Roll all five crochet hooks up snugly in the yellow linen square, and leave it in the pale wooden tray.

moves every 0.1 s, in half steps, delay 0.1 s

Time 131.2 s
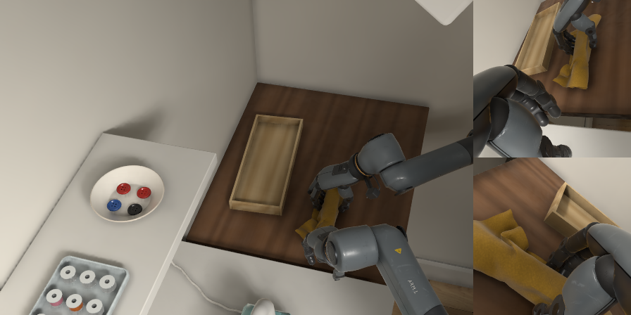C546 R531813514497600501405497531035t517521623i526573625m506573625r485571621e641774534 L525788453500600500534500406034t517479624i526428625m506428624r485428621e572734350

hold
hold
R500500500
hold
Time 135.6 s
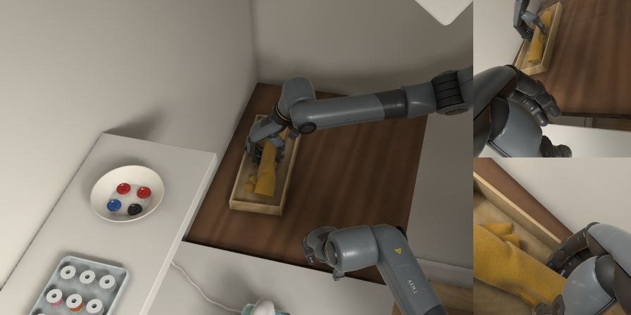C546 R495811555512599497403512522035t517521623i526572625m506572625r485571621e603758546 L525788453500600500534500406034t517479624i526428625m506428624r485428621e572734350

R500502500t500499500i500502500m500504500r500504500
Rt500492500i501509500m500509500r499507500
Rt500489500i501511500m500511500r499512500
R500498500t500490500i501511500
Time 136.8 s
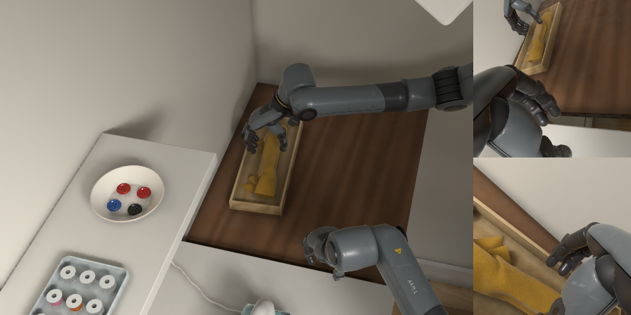C546 R495799555511599497403512522059t516509623i527584625m506585625r484584621e603757548 L525788453500600500534500406034t517479624i526428625m506428624r485428621e572734350

R549434483501504504500e542512520
R580448474502506506500
R603460467503508507500
R611468464501508508500
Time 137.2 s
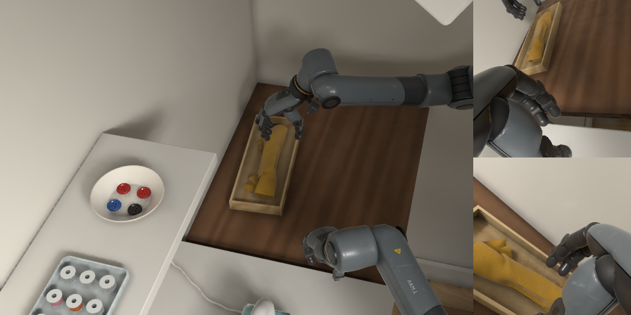C546 R508786550507600498404507526058t517509623i527584625m506585625r484584621e612760552 L525788453500600500534500406034t517479624i526428625m506428624r485428621e572734350

R606470464501508508500
R587478471502506506500
R564484478501504504500
R532492490
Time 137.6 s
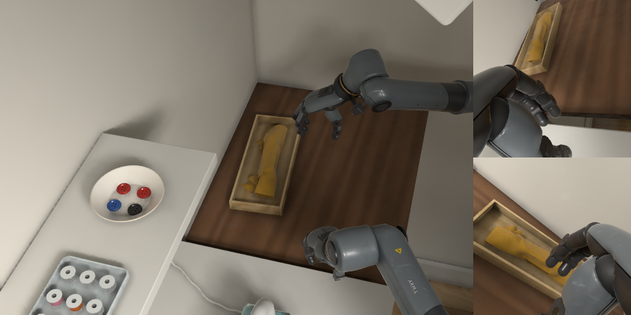C546 R528780544500600500405500531058t517509623i527584625m506585625r484584621e632766551 L525788453500600500534500406034t517479624i526428625m506428624r485428621e572734350

R509498496
R500502500
hold
hold
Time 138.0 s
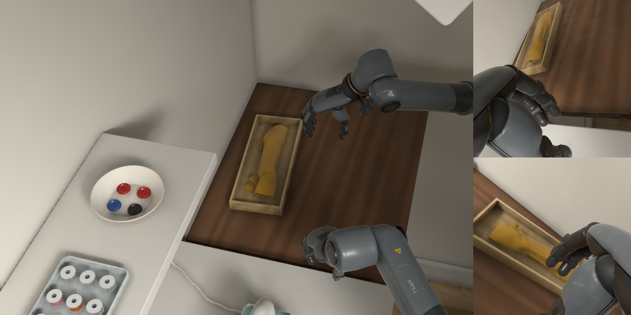C546 R531779543500600500405500531058t517509623i527584625m506585625r484584621e635767550 L525788453500600500534500406034t517479624i526428625m506428624r485428621e572734350

hold
hold
hold
hold
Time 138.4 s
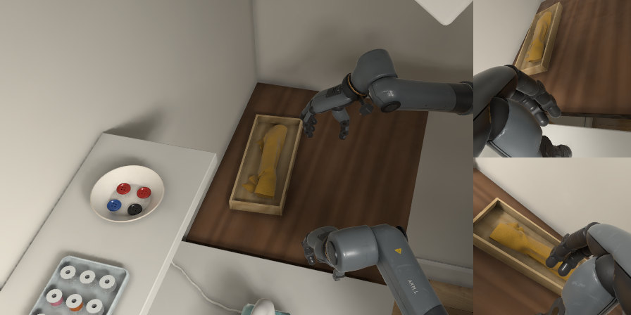C546 R531779543500600500405500531058t517509623i527584625m506585625r484584621e635767550 L525788453500600500534500406034t517479624i526428625m506428624r485428621e572734350

hold
hold
hold
hold
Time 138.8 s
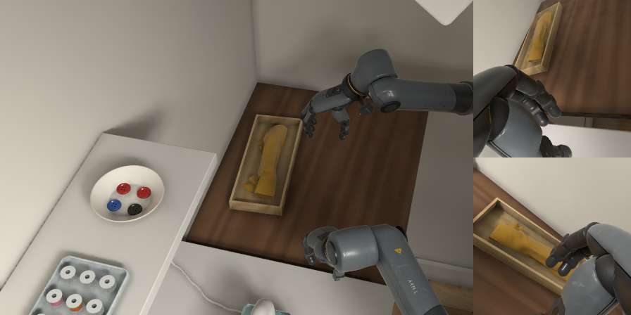C546 R531779543500600500405500531058t517509623i527584625m506585625r484584621e635767550 L525788453500600500534500406034t517479624i526428625m506428624r485428621e572734350

hold
hold
hold
hold
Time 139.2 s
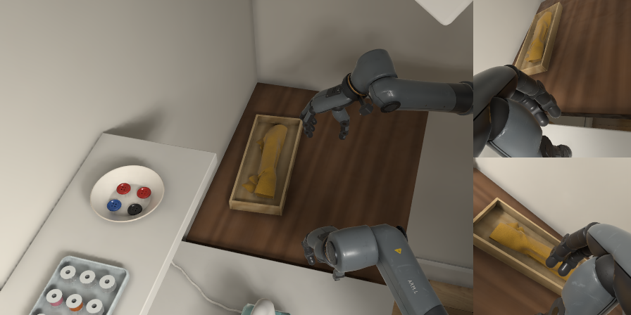C546 R531779543500600500405500531058t517509623i527584625m506585625r484584621e635767550 L525788453500600500534500406034t517479624i526428625m506428624r485428621e572734350

done
